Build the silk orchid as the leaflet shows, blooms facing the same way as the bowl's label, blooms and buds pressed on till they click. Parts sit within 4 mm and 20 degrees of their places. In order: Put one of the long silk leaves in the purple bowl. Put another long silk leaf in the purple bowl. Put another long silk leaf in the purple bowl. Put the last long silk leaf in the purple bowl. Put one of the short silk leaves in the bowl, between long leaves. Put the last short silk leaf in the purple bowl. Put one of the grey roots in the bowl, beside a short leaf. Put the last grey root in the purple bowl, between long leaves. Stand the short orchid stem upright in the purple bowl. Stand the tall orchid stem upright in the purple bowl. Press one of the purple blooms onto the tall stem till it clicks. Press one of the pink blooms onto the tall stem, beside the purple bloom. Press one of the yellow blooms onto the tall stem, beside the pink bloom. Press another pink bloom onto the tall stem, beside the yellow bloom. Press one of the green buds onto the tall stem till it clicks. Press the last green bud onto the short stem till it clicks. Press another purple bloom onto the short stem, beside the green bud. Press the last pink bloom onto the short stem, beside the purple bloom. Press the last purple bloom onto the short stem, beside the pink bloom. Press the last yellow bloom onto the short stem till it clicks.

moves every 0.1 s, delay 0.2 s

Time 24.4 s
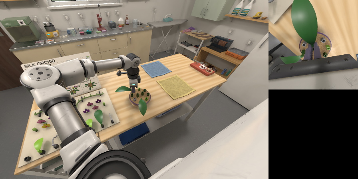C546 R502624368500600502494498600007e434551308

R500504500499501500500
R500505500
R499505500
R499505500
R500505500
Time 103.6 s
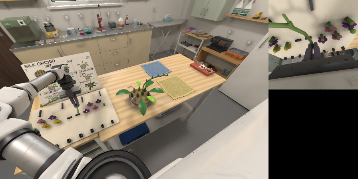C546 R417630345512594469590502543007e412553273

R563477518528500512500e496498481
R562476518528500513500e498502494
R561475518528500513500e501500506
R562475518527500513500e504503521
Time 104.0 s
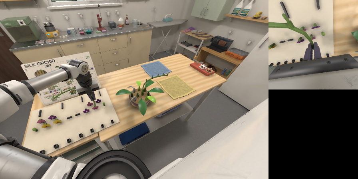C546 R448619353491599514590502544007e411549265

R562477518527500513500e511499535
R563481518528500513500e518504551
R564486517528500514500e529503566
R565494517527500513500
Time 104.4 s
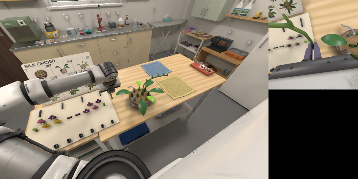C546 R471610360476584548590501544007e416549280

R563501515522500511500
R559506513515500507500e561500565
R546511509508500504500e552499546
R526515505e532503526
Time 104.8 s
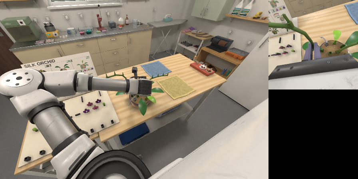C546 R502608366463555575590500544007e438549310

R510513502e513505511
R502507500
R501502500500500500500
hold
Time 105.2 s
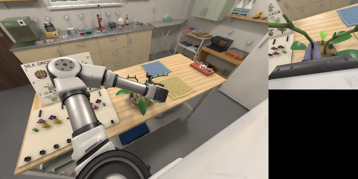C546 R510613368463553576590500544007e447550317

R500500500
R499501500
R500502500500500499500
R501504500
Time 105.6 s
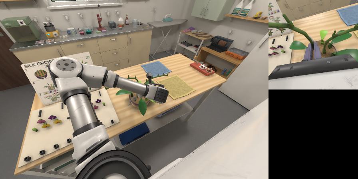C546 R510613368462553576590500544007e447550318

R501505500
R500505500
R500505500
R500505499
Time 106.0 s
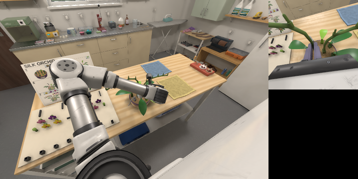C546 R510615368463553576590499544007e447552318

R500505500
R500507500
R501507499
R501505499
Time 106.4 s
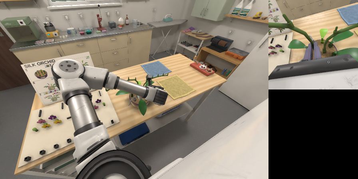C546 R510617368463553576590499544007e448553319

R501505499
R501506499
R501506499
R501505500
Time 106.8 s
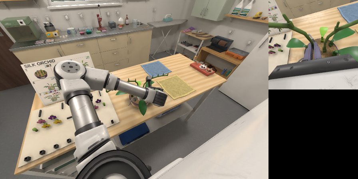C546 R510620368463553576590499544007e448554320

R501505500
R501506499
R501506499
R501504499
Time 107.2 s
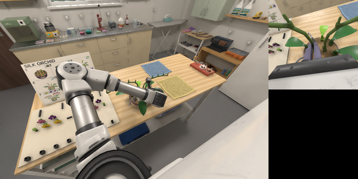C546 R510622368463553576590499544007e448556320

hold
hold
R500500500500500500500
hold
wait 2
